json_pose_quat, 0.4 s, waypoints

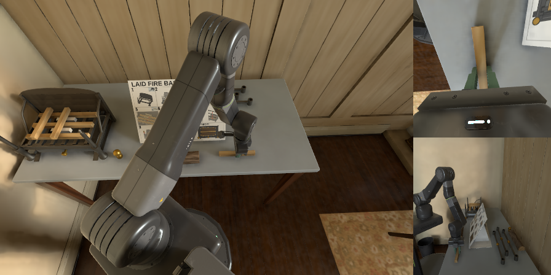R 35 -492 17, 0 1 -100, 65 -76 -1, 19. Base. Camera -127 -59 809, 35 -43 -83, -78 -62 0
{"arm": {"position": [0.035, -0.492, 0.017], "rotation": [0.003, -0.938, -0.347, 0.000], "gripper": 0.019}, "base": [0.000, 0.000, 0.000]}

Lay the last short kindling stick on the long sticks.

{"arm": {"position": [0.037, -0.490, 0.043], "rotation": [0.004, -0.936, -0.351, -0.001], "gripper": 0.011}}
